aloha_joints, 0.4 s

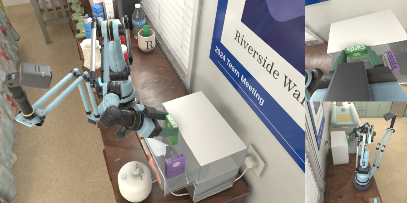R joints 59 16 105 54 105 -100, 328 -217 267, 54 62 -56, 75 -66 0, 63. Camera 536 -721 937, -32 62 -72, 90 44 -2
[1.029, 0.275, 1.829, 0.951, 1.828, -1.746, 0.67]

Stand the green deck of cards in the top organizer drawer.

[1.025, 0.328, 1.981, 0.948, 1.824, -1.745, 0.54]
